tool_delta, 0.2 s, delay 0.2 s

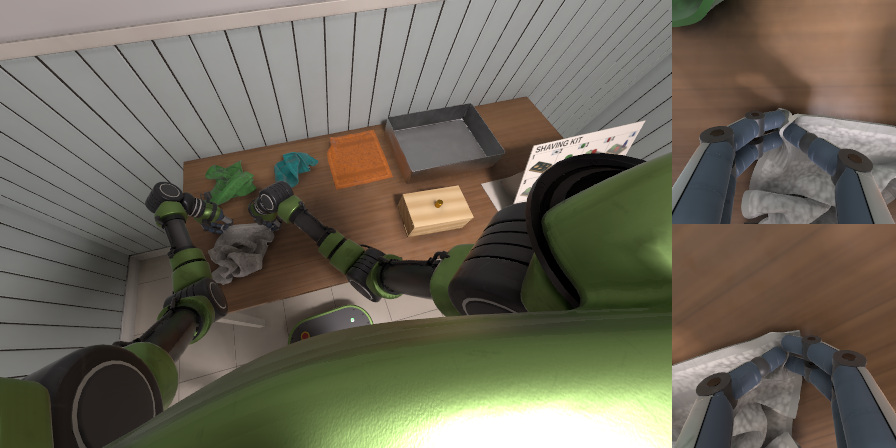R -240 815 380, 0 100 0, 99 0 -17, 0, tips 0 -7 142, 12 6 144, -12 8 145. L -421 818 370, 0 100 0, 99 0 14, 0, tips 0 8 142, 12 -7 144, -12 -8 144. Base. Camera 835, 0 90 43, 100 0 0

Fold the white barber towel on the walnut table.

R500497491500500500523t500487504i500512503m500511502 L499508500t500487494i500511495m500511495 B500500500
